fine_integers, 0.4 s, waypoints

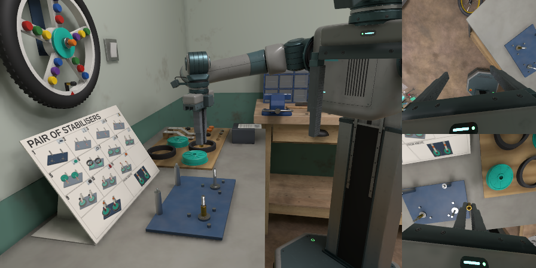R 536 -241 148, -1 0 -100, -87 -49 1, 14. L 563 300 304, 0 0 -100, 26 -97 0, 128. Base. Camera 978 519 442, -48 -83 -29, -86 51 -4
53594,-24098,14836,27093,-15810,-55,1376,56271,29970,30386,-31113,-4074,-27,12800,0,0,0

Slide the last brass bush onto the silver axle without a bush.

54734,-14277,12635,29040,-11985,-29,767,56258,30061,30378,-31118,-4075,-31,12800,-2,0,-2
